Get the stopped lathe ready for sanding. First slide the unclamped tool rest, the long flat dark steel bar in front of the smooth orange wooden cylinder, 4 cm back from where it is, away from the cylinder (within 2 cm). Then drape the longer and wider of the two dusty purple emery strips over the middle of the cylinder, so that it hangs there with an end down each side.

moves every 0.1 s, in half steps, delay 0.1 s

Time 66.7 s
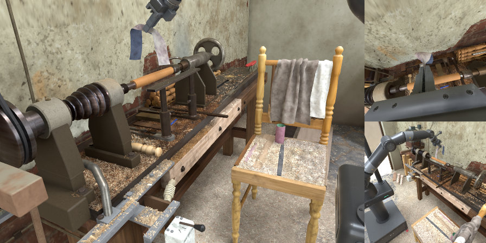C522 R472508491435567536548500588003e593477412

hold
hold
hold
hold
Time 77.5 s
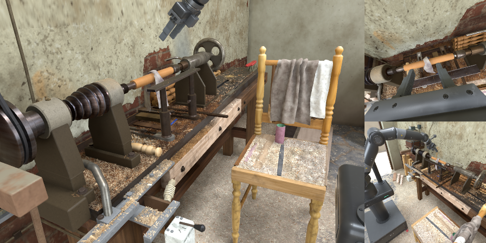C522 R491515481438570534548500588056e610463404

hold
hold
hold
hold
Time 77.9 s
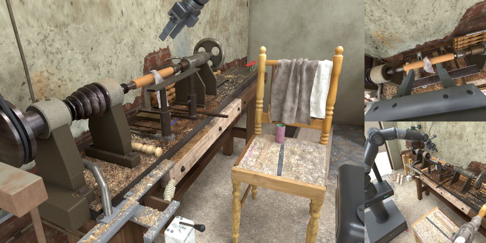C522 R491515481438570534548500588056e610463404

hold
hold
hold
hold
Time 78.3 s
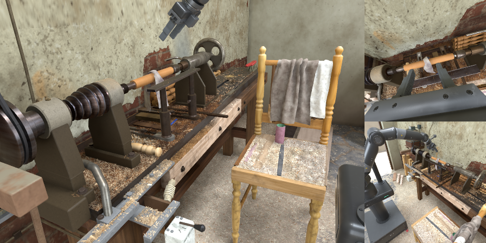C522 R491515481438570534548500588056e610463404

hold
hold
hold
hold
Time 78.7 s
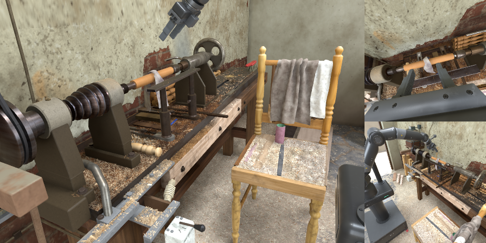C522 R491515481438570534548500588056e610463404

hold
hold
hold
hold
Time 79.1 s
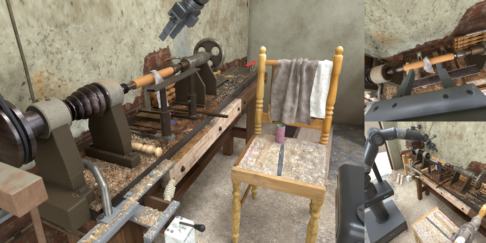C522 R491515481438570534548500588056e610463404

hold
hold
hold
hold
hold
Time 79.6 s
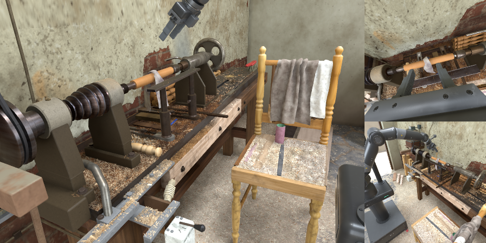C522 R491515481438570534548500588056e610463404

hold
hold
hold
hold
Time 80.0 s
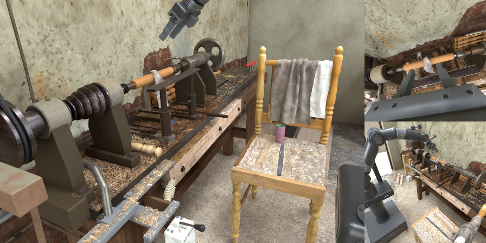C522 R491515481438570534548500588056e610463404

done
